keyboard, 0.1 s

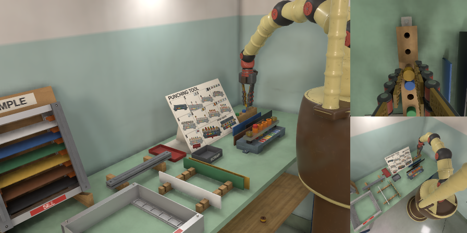R 390 568 1801, 0 100 -1, 72 0 -69, 20. Base. Camera 1483, -2 33 94, 100 7 0

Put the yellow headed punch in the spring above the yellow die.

> r22 s4 x20
